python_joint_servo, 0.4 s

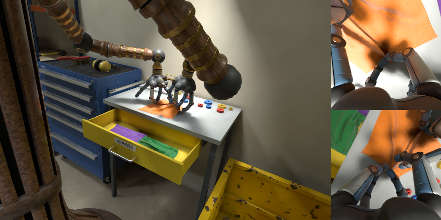R joints 28 48 -81 88 55 -86 48, 662 11 917, -2 20 -98, 99 10 0, 0, tips 0 -2 178, 45 0 179, 0 17 176, -44 0 179. L joints 47 51 -94 91 51 -87 66, 661 186 875, 1 -2 -100, -94 -34 0, 0, tips 0 13 172, 139 0 163, 0 -6 169, -141 0 162. Torso joints 510. Base. Camera -140 -637 1342, 67 62 -41, 70 -71 8
right.servo_j([0.494, 0.832, -1.420, 1.530, 0.955, -1.498, 0.844])
right.gripper.move(0.000)
right.move_thumb(0.000, -0.002, 0.178)
right.move_index(0.045, 0.000, 0.179)
right.move_middle(0.000, 0.017, 0.176)
right.move_ring(-0.044, 0.000, 0.179)
left.servo_j([0.823, 0.886, -1.636, 1.592, 0.889, -1.512, 1.152])
left.gripper.move(0.000)
left.move_thumb(0.000, 0.013, 0.172)
left.move_index(0.139, 0.000, 0.163)
left.move_middle(0.000, -0.006, 0.169)
left.move_ring(-0.141, 0.000, 0.162)
torso.move(0.510)
base.move(0.000, 0.000, 0.000)

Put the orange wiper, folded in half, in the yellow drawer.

right.move_thumb(0.000, 0.021, 0.161)
right.move_middle(0.000, -0.011, 0.156)
right.move_ring(-0.045, 0.000, 0.179)
left.servo_j([0.822, 0.883, -1.636, 1.589, 0.886, -1.509, 1.151])
left.move_thumb(0.000, 0.011, 0.172)
left.move_index(0.126, 0.000, 0.172)
left.move_middle(0.000, -0.004, 0.170)
left.move_ring(-0.128, 0.000, 0.170)
